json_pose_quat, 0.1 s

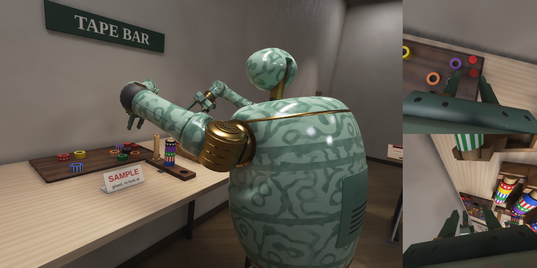R 699 -92 186, 29 66 -69, -83 -18 -53, 52. L 755 192 122, 47 9 -88, 16 -99 -1, 41. Base. Camera -224 604 345, 74 -63 -22, -63 -77 8
{"right": {"position": [0.699, -0.092, 0.186], "rotation": [0.389, -0.765, 0.509, 0.068], "gripper": 0.052}, "left": {"position": [0.755, 0.192, 0.122], "rotation": [0.027, -0.965, -0.078, -0.248], "gripper": 0.041}, "base": [0.000, 0.000, 0.000]}

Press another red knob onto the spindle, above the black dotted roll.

{"right": {"rotation": [0.389, -0.765, 0.508, 0.068]}, "left": {"position": [0.800, 0.197, 0.107], "rotation": [0.023, -0.964, -0.057, -0.257]}}
